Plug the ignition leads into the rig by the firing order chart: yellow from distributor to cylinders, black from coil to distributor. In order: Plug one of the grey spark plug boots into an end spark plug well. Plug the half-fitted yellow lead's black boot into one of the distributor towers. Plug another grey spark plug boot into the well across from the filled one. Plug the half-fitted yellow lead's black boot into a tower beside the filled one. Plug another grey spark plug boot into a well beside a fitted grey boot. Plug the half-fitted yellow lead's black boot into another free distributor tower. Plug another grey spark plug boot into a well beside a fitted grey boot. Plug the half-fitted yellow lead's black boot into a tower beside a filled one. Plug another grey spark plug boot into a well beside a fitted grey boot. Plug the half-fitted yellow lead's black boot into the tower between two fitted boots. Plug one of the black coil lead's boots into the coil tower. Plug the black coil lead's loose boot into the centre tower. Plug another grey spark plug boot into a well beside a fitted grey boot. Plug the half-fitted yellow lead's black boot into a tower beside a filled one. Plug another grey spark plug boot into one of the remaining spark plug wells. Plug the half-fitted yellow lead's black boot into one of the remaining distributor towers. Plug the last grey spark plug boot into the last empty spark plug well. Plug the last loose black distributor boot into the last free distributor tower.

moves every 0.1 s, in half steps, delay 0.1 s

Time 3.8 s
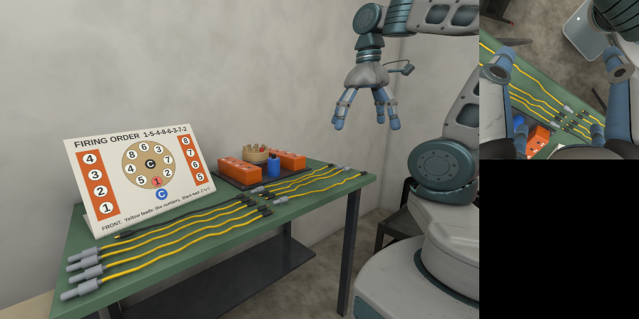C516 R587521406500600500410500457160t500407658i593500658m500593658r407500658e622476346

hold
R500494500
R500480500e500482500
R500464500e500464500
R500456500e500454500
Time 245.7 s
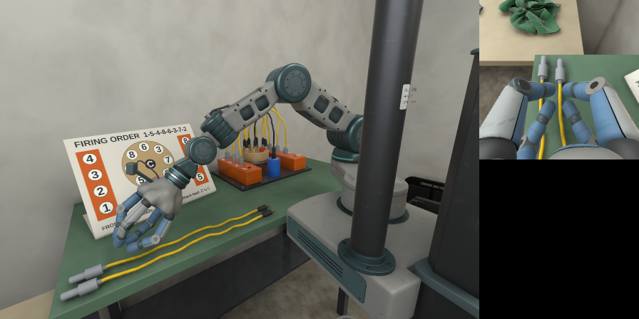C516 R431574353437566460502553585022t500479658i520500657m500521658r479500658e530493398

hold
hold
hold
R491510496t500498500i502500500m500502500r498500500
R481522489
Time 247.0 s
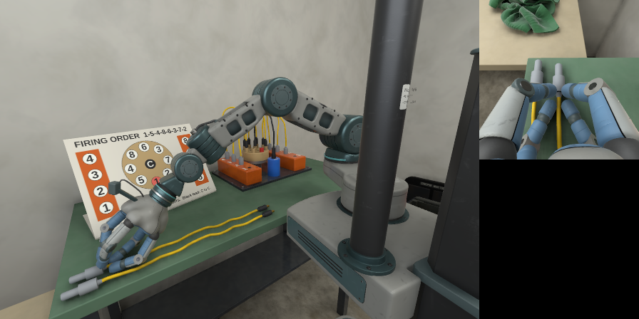C516 R422582348436566460502553585017t500482658i518500657m500518658r482500658e521501395

Rt500506500i495500500m500494500r506500500
Rt500506500i495500500m500493499r507500499
Rt500506500i495500500m500492499r508500499
Rt500506499i495500499m500496498r509500498
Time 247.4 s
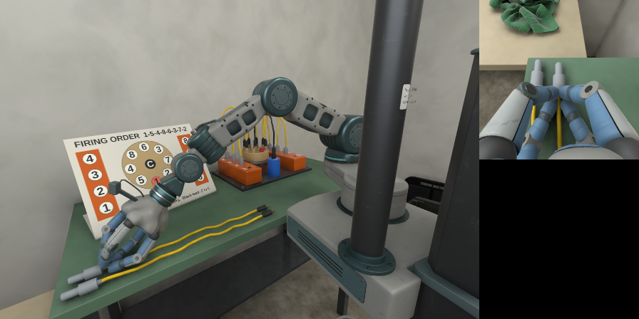C516 R422582348436566460502553585008t500489658i513500658m500516659r484500659e521501395

Rt500507499i494500499r504500498
Rt500508499i493500499
R500502500i492500499
R500504500i491500498
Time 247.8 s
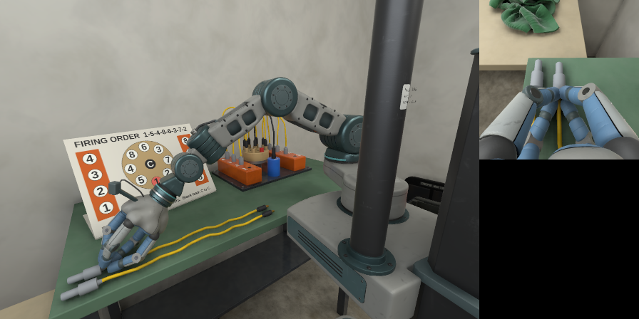C516 R422582348436566460502553585006t500491660i512500659m500516659r484500660e521501395

R502506501t500507496i493500496m500494497r507500497
Rt500512494i486500492m500487494r514500494
R501508503
R499508502t500512494
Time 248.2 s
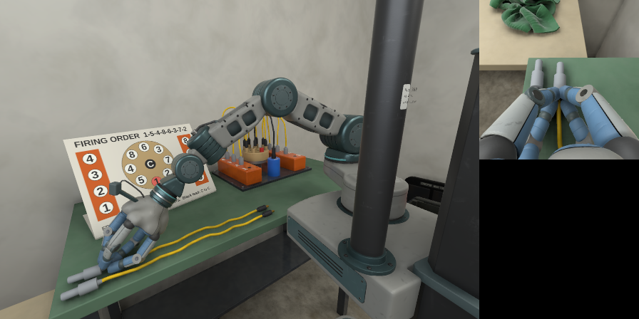C516 R422583348436566460502553585005t500492660i511500660m500516659r484500659e521501395

R499510502
hold
hold
hold
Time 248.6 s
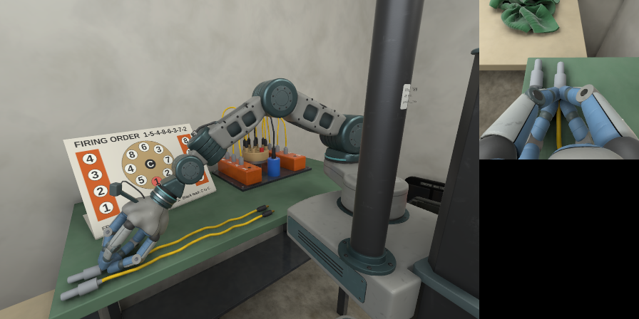C516 R422583348436565460502553585003t500492660i511500660m500515659r486500659e521501395

hold
R504504502
R515490507503498497500
R527470513505498498500
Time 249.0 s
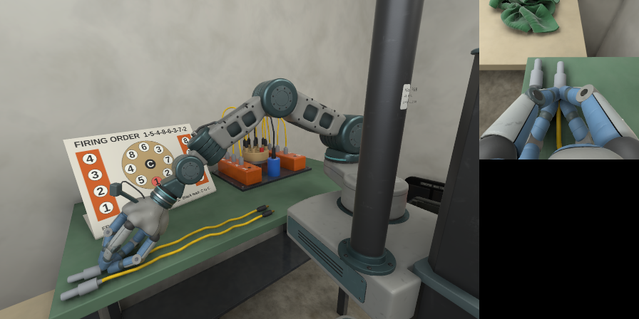C516 R422583348436566460502553585003t500492660i511500660m500514659r486500659e521501395

R543440522507496499500i486500493m500488494
R560422528509492500500t500512493i485500492m500487493r514500493
R573412538514488498500t500513493i483500491m500486493r515500492
R585410546520484496500t500514492i482500490m500485492r516500491
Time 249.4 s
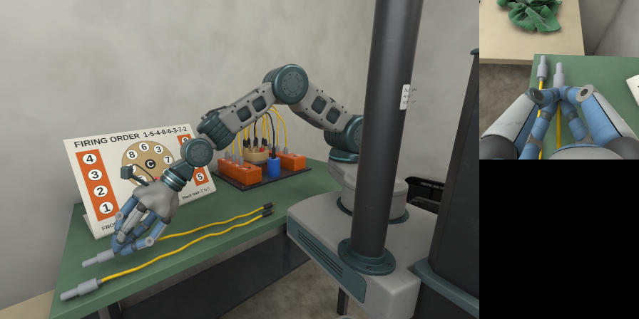C516 R431573353438568461499549587003t500493660i511500660m500514659r486500659e530492398

R595412552524480496500t500515492i481500489m500483491r517500491e601434524
R600420555528476495500i480500488m500482490r518500490
R604428561528472495500t500516491i479500488m500481490r519500490
R604438565529470494500t500517491i478500487m500480489r520500489
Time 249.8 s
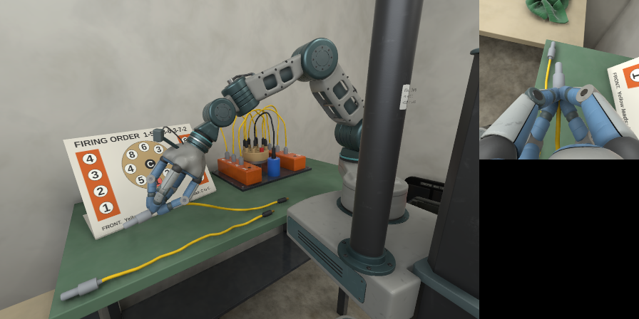C516 R451555363444575465488534593002t500493660i511500660m500514658r486500659e551477402

R607446569532466493500t500518490i476500486m500479488r522500488
R609450570533464491500t500518489i475500485m500478487r523500487
R610456572534462489500t500519489i474500484m500477487r524500486
R610462577532458488500t500519488m500477486
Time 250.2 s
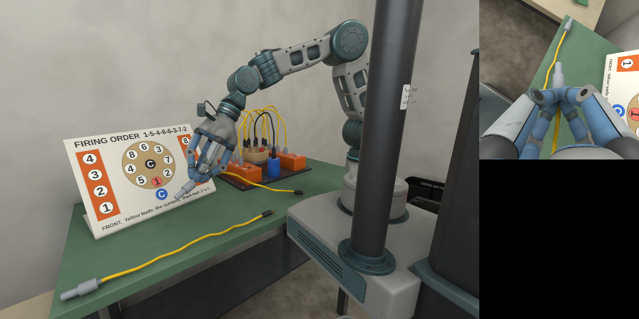C516 R473543377454584471467514593001t500493660i511500660m500513658r487500659e571468407

R609466579533454486500t500519489
R607470582533452485500t500520488i473500483m500476485r525500485
R607476584533448482500t500519489i474500484m500478487r523500486
R607480584532444479500t500519488i473500483m500477486r524500485
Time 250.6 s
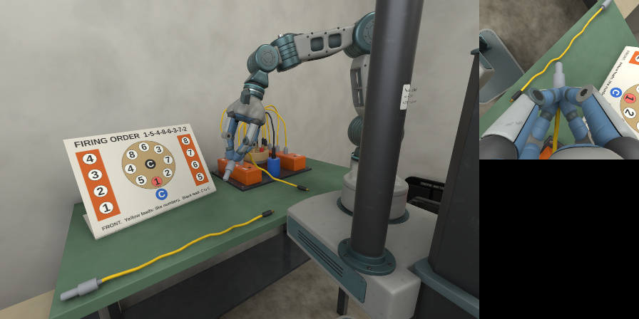C516 R496536394469593480440497580001t500493660i511500660m500513658r487500659e587464408

R604484585530442478500t500520488m500475485r525500485
R600488583531442477500t500521487i471500481m500474484r526500483e538498484
R590492581530446478500i470500480m500473483r527500482e537500482
R581494572529448480500t500522486i469500479m500472482r528500482
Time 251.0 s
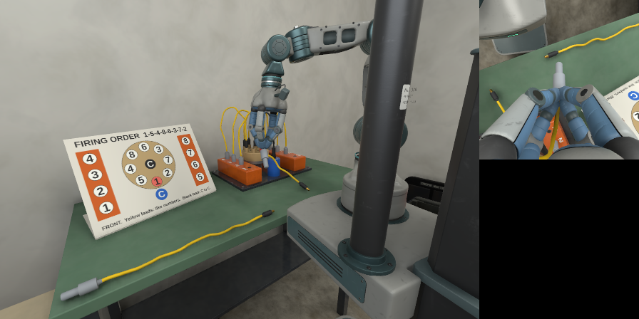C516 R519533412488599492412493548001t500494660i511500660m500513658r487500658e597463406

R575496567531450486500t500523485i468500478m500471481r529500481
R571498566535452492500t500524485i467500477m500470480r530500480
R574502565539452496500t500524484i466500476m500469479r531500479
R572506568541450501500t500525483i465500475m500469478r532500478
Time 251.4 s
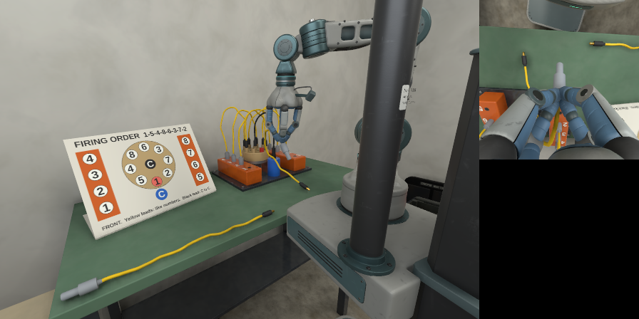C516 R535532426496599510401495512000t500494659i510500659m500513658r487500658e607464404

R571508575540448509500t500526483i464500474m500468477r533500477
R573510582534448518500t500526482i463500473m500467476r534500476e618528429
R568510577528450521500t500527482i462500472m500466476r535500475e588528375
R556510565518460524500t500528481i462500471m500465474r536500474e515510348
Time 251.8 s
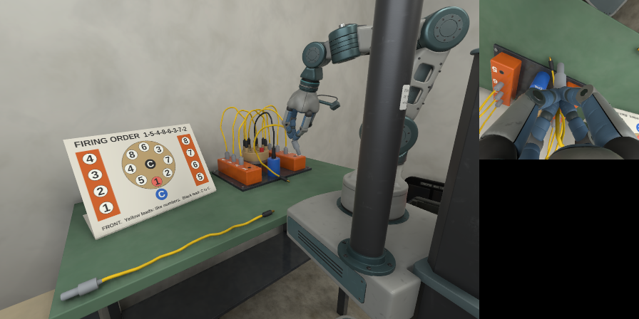C516 R550534442481593532404490473000t500494659i510500659m500513658r488500658e627467397

R544508558511468525500t500528480i461500469m500464473r537500472e450490378
R541508559506474525500t500529479i460500468m500463472e426476442
R548512577502494529500t500530479i459500467m500462471r538500470
R554518598495518535500t500530478i458500466m500462470r539500469
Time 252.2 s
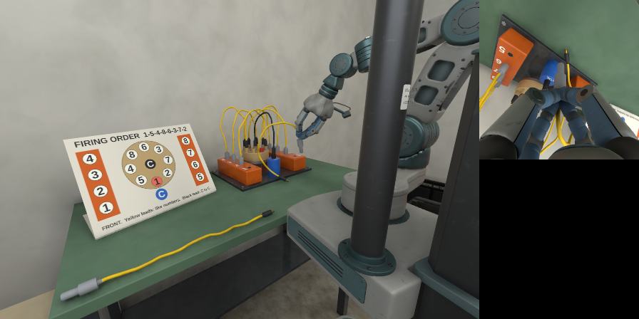C516 R559536455459585532416479450000t500494659i510500659m500513658r488500658e622467374

R547526609488540532500t500531477i458500465m500461469r540500468
R533530610484554526500t500532477i457500464m500460468r541500467
R512530604485554517500t500532476i456500463m500459467r541500466
R497530598489544510500t500533475i455500461m500459465r542500464
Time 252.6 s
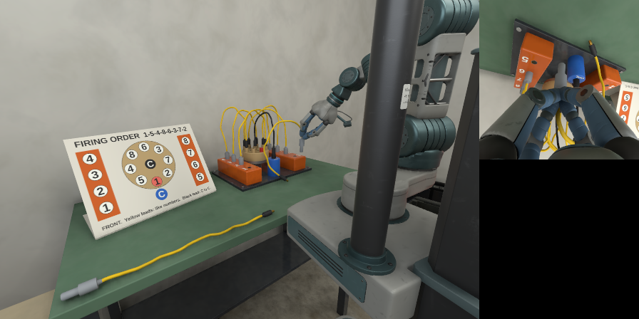C516 R568541477450578537414457472000t500494659i510500659m500512658r488500658e615463389

R487526582492528503500i455500460m500458464r543500463
R483520561497514501500t500534474i454500459m500457463r544500462
R487510534500506500500t500535473i453500458m500457462r544500461
Rt500535472i453500456m500456461r545500460
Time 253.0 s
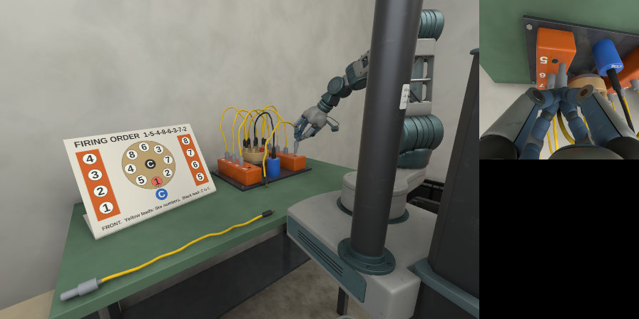C516 R567546494455578543412452494000t500494659i510500659m500512658r488500658e611464404

Rt500536471i452500455m500455460r546500459
Ri451500454m500454459r546500458
Rt500537470i451500453m500454458r547500457
Rt500538469i450500451m500453456r548500455
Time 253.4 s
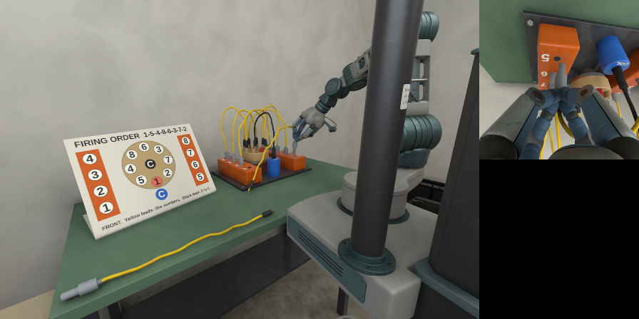C516 R566547495455578543412453495000t500494659i510500659m500512658r488500658e611464405

R500500500m500453455r548500454
hold
hold
R500502500501500498500
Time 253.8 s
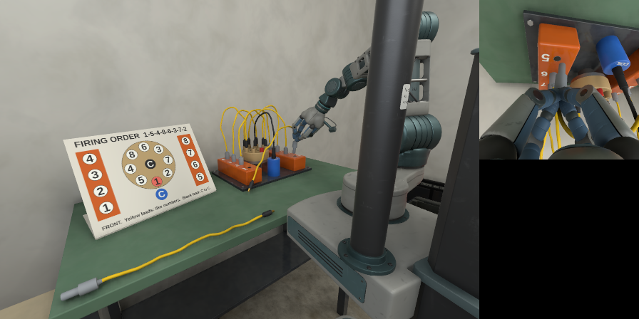C516 R566547495455578543412453495000t500494659i510500659m500512658r488500658e611464405

R498502499504500495500
R496504500506500492500
R497506501507500490500
R497506501505500489500
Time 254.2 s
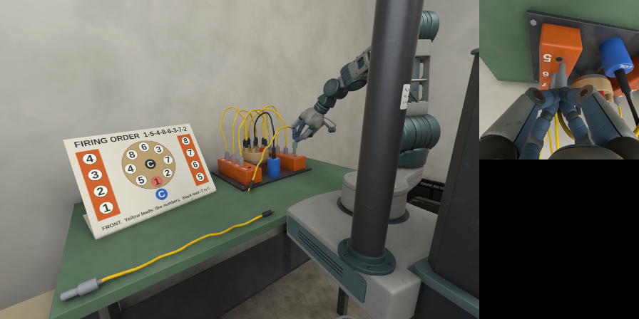C516 R566547495459579546410457494000t500494659i510500659m500512658r488500658e610464404

R498506499505500489500
R498504499503500493500
hold
R500500500
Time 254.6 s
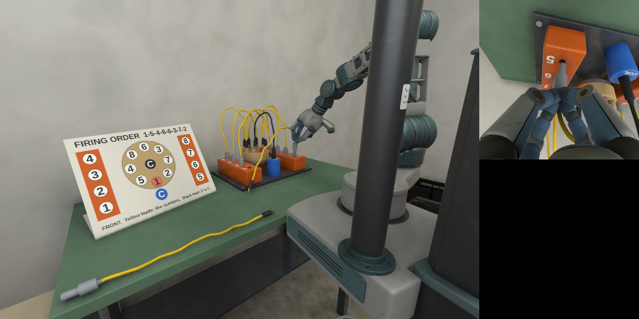C516 R565548495463580548408462492000t500494659i510500659m500512658r488500658e609464403

hold
hold
R500508500501500498500
R500516500502500496500
R501520498
